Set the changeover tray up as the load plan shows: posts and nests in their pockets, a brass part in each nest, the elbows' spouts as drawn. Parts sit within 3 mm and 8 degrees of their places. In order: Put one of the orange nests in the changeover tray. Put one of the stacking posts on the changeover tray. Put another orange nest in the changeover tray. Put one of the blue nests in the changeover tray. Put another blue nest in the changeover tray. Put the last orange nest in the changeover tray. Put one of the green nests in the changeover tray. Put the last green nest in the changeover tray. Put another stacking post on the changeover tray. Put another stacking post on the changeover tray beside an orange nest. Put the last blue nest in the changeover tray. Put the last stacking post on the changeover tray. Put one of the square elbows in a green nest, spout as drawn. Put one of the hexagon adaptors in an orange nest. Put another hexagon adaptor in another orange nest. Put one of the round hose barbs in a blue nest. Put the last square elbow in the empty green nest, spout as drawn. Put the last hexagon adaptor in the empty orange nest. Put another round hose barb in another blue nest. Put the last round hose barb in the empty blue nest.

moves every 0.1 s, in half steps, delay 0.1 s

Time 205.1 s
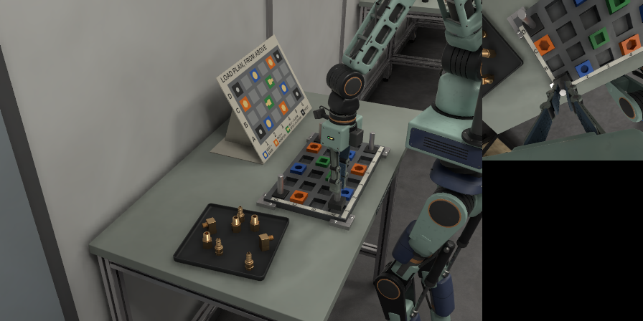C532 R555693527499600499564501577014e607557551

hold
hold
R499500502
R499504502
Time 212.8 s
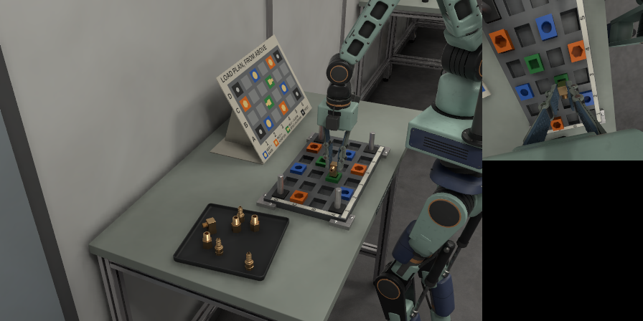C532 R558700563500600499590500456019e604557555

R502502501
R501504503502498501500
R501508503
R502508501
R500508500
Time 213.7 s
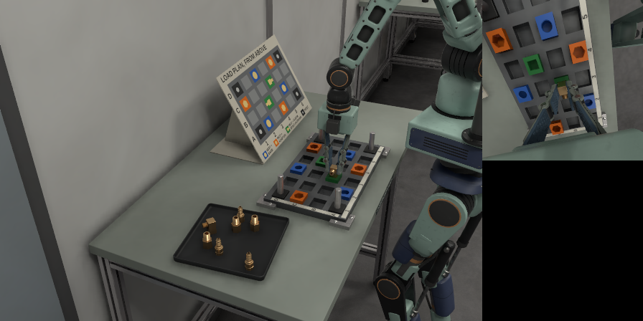C532 R558703563499600500590501457019e602558555

R500508500
hold
hold
R500500500
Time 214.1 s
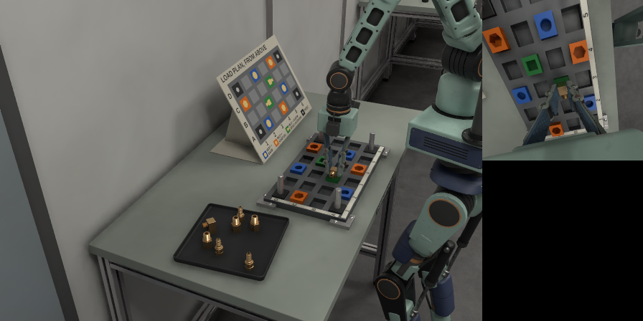C532 R558705563499600500590501457019e600559555

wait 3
R500500500500500500510
R500500500500500500507
hold
hold
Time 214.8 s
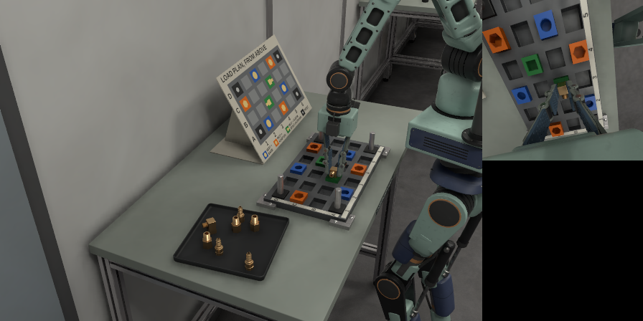C532 R558705563499600500590501457025e601559555

R500496500
R500482500
R499462497501498498500
R494438489501494498500
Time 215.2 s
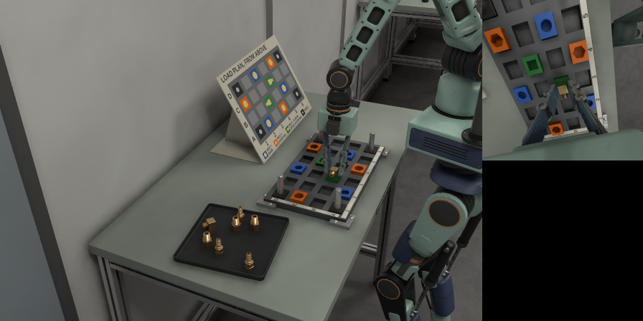C532 R558703563499600500590501457026e602558555

R477430471500484500500
R451438447500466500500
R427458431501450498500
R410482426499438497500
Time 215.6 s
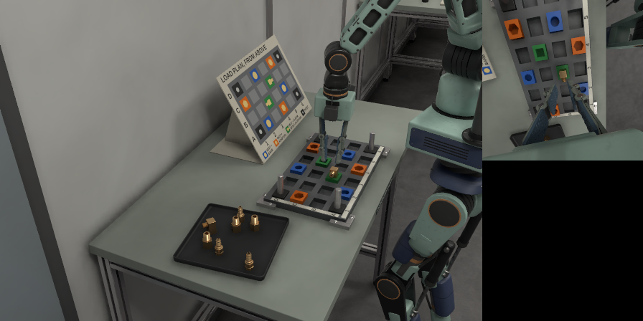C532 R554689557499600500595501470026e610554555

R403500427498432499508
R401510431498430499500
R401516431498428499500
R400520428497430501500
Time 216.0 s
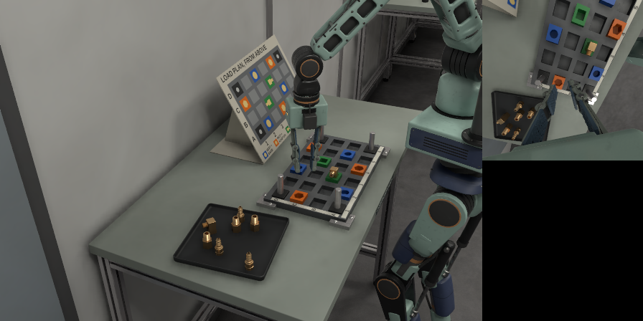C532 R533687541501600501598499519034e599562550

R405522426497436501500
R409526421497440501500
R419528423497450501500
R433528433497464503500
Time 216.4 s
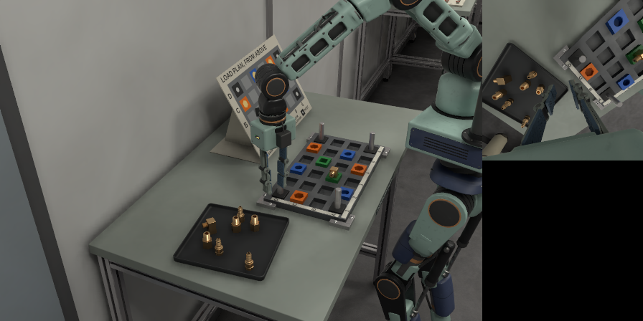C532 R512691524501600501577499564034e583578545

R454528450497478503500
R474524470498488504500
R488520482
hold
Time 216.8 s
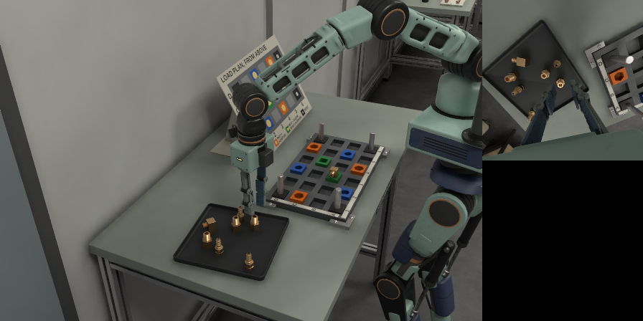C532 R501697513500600501563499578034e575592542

hold
hold
hold
R500512500
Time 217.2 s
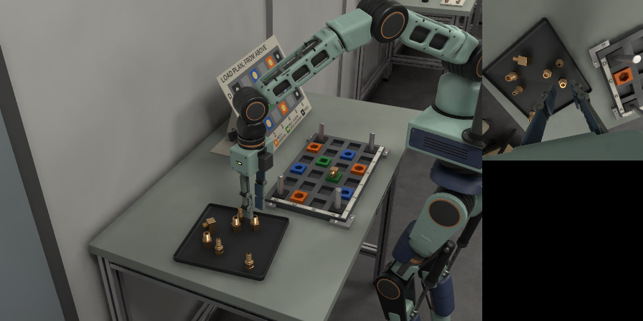C532 R501698512499600500563500578034e575592541

R499526502
R499538502
R500538500
R500530500
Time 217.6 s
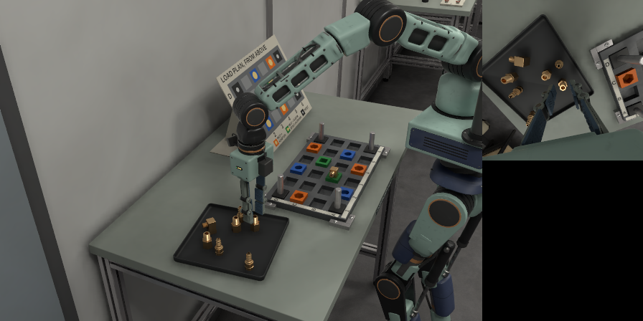C532 R501703512500600500563500578034e574595541

R500518500
R500508500
hold
hold
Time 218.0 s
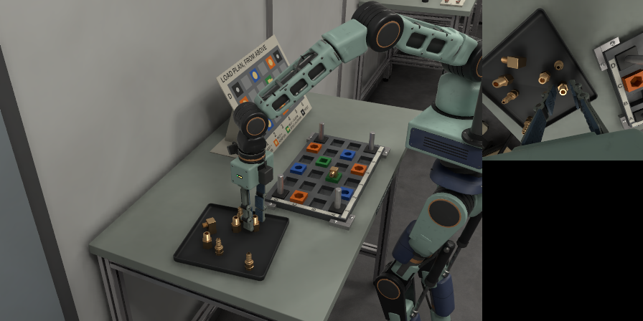C532 R501707512499600500563500578034e573597540

R500500500501500498476
hold
hold
hold
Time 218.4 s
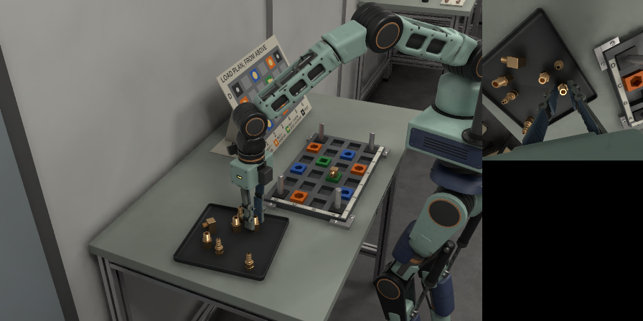C532 R501707512500600500563500578021e573598540

hold
hold
R500496500
R501484503
R508470508
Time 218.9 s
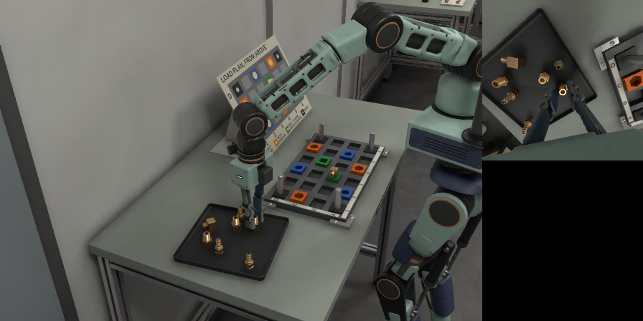C532 R501707512500600500563500578021e573598540

R529458525500496500500e527444509
R549454544500490500500e537422520
R565458557498484499500e543414531
R574468566499482497500
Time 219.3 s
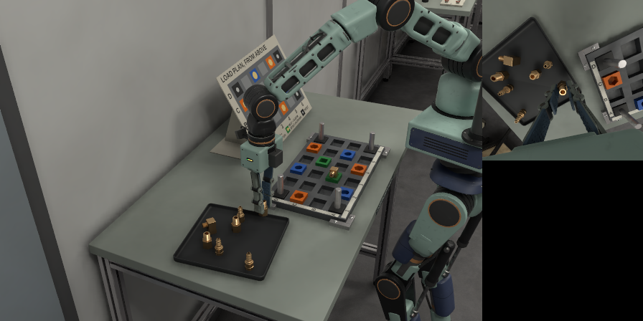C532 R509698519499600500559501581021e578586543

R580478568501482498500
R578488567501482498500
R569504559502484496500
R555518549502488496500
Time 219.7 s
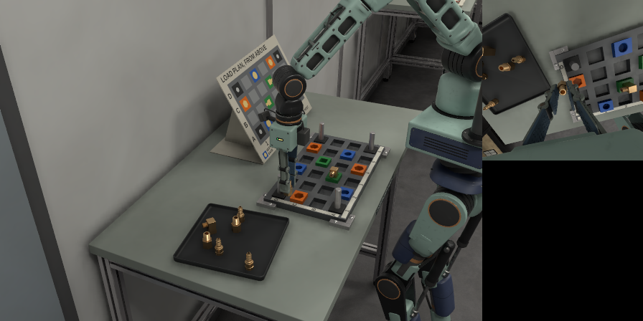C532 R525695534499600499547501588021e588570552

R532526528
R513524510
R504516502
hold
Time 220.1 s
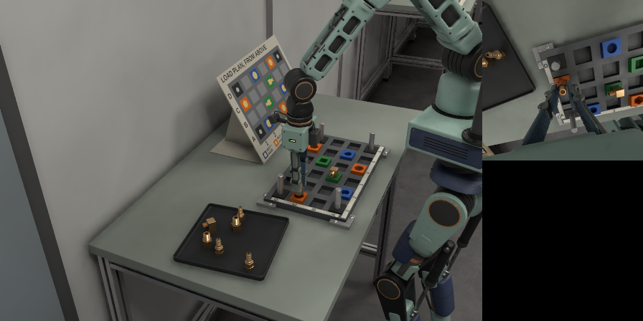C532 R532700539501600500544500590021e589567555

hold
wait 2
R499504502
R499506502499500502500
R499508502
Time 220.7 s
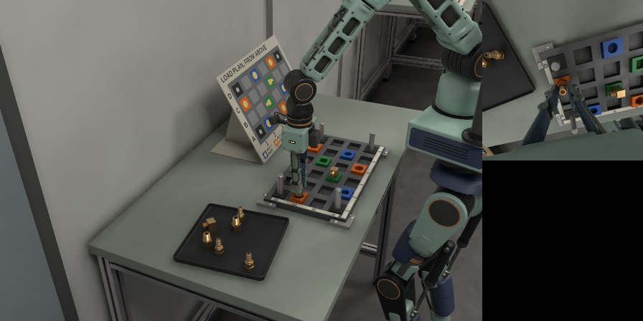C532 R531700539501600500544500590021e589568555

R500508500
R500510500
R500510500
R500508500
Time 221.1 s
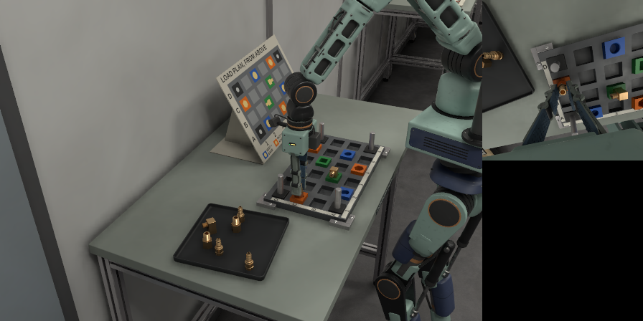C532 R531702539500600500544500590021e588569554

R500508500
R500508500
R500508500
R500506500
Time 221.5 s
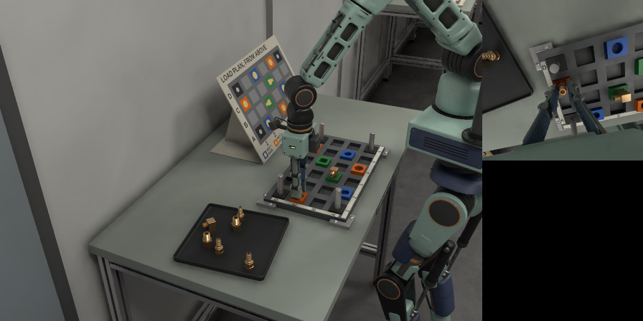C532 R531705539500600500544501590021e587570554

R500502500
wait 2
R500502500500502500510
R500502500500502500507
hold
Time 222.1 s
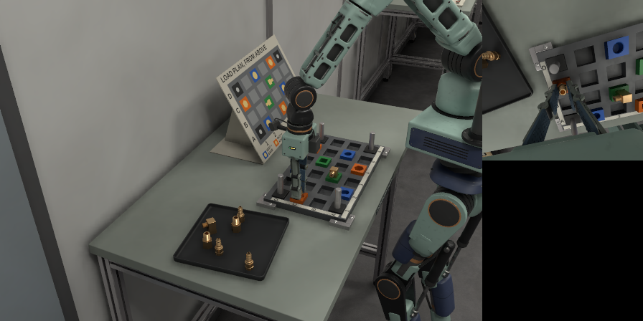C532 R531705539500600500544500590022e586570554

hold
R500492500
R500476500
R495454496500502500500
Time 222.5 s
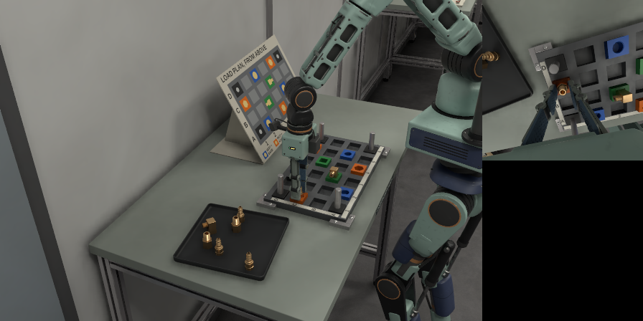C532 R531705539500600500545500590028e587570554

R485434489500506500500
R462432471502516501500
R432446450502532501500
R412470435501546498506
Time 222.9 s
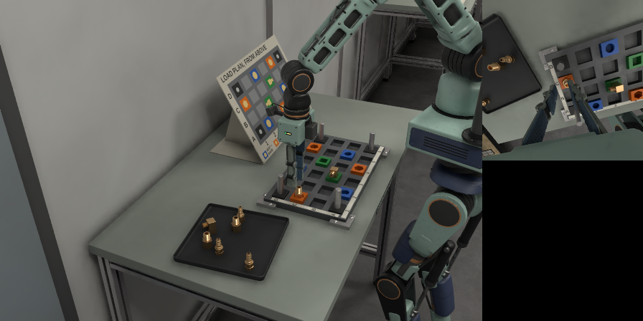C532 R527692537499600500550501587028e591566554

R401492431500556500500
R398508434500558500500
R398520434499556502500
R405532443499546502500
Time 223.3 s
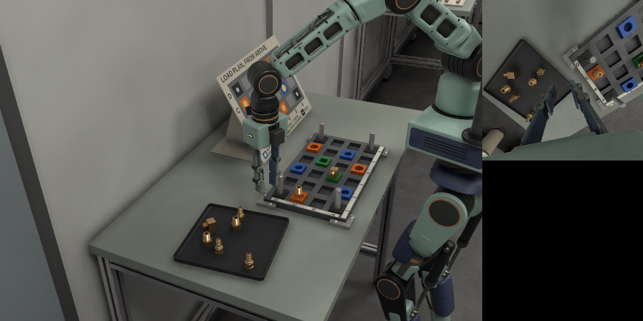C532 R507688522500600500579499561034e581581544

R423540455499534502500
R449538472498520504500
R472532484498510504500
R490522494
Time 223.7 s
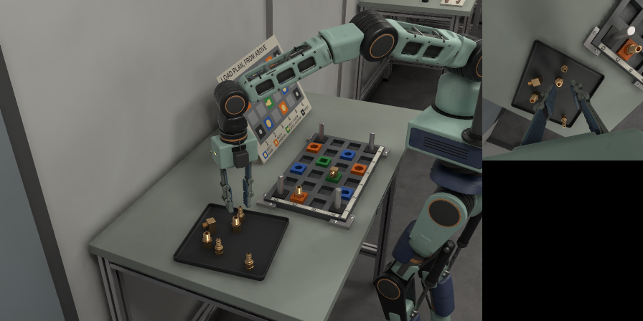C532 R490695512501600500593499537034e570604540

R496510498
hold
hold
hold
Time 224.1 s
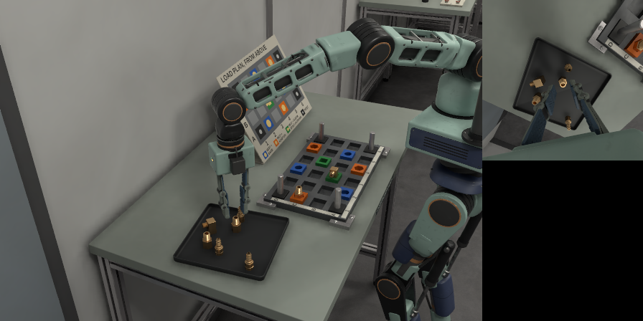C532 R489697512500600500593500536034e569607540

R500514500500502500500
R500526500500504500500
R499538502500504500500
R499540502
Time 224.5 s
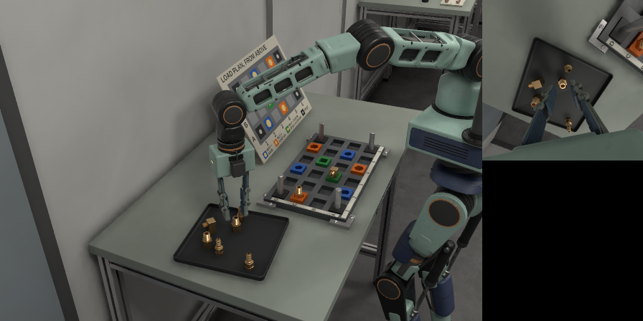C532 R489700512500600500594500535034e569608540

R500532500
R500518500500500500476
R500508500
hold
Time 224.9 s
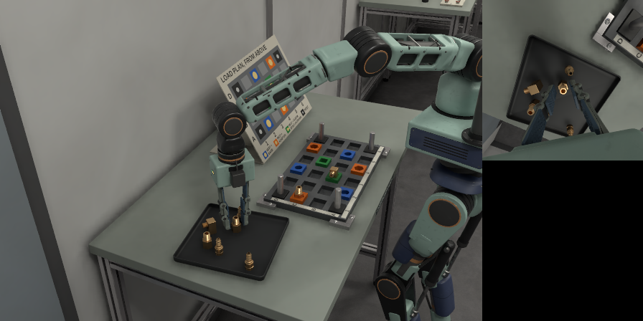C532 R489707512500600500594500534034e568612539

hold
hold
hold
R500498500
R502482501
